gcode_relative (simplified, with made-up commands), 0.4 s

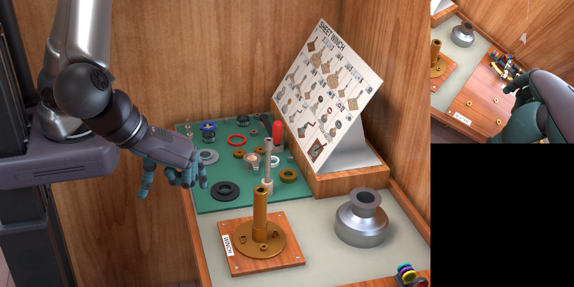R 248 -366 398, 0 0 -100, 100 1 0, 62, tips 15 -6 124, 15 97 126, 6 44 74, -10 40 66, -21 39 60. Base. Camera 206 -1041 954, 14 81 -57, 98 -19 -3

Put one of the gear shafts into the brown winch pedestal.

G91 G1 X13.9 Y80.7 Z-34.6 A1.2 B-0.2 C8.9 S37.8
M100 (thumb) 0.1 9.9 0.4
M100 (index) 0.0 -17.0 0.3
M100 (little) -0.1 0.3 -1.1
